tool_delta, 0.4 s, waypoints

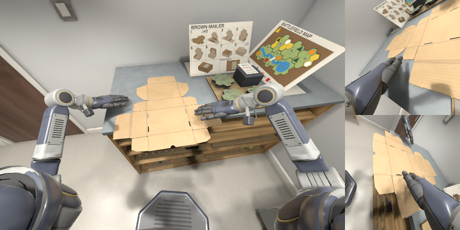R 201 475 329, 4 100 -3, -87 5 50, 30, tips 56 104 74, 27 144 97, 4 153 102, -18 144 98, -39 121 88. L -307 511 415, 8 100 5, -59 9 -80, 30, tips 55 -104 74, 27 -144 96, 5 -153 102, -18 -145 97, -40 -123 85. Base. Head 3 51. Camera 1366, 0 78 62, 100 0 0

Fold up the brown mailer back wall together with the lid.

R557490515491499467499t500500500i500500500m500499501r500501499l500502498 L445463528523502527499i500500500m500500500r500500501l500500500 B500500500
